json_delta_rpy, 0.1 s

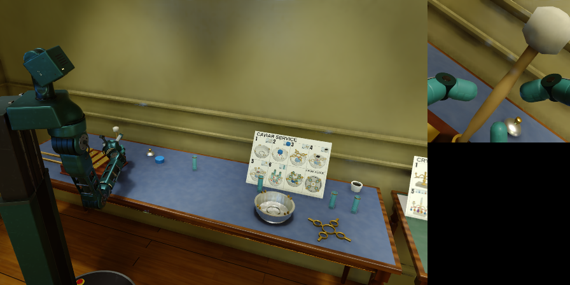R 177 565 171, 22 97 -3, 97 -22 2, 48, tips 0 -33 138, 28 16 137, -28 16 137. Base. Camera 408 -1104 956, 18 88 -44, 98 -19 3

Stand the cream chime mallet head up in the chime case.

{"arm": {"position": {"x": -1.9, "y": -7.9, "z": 0.9}}}
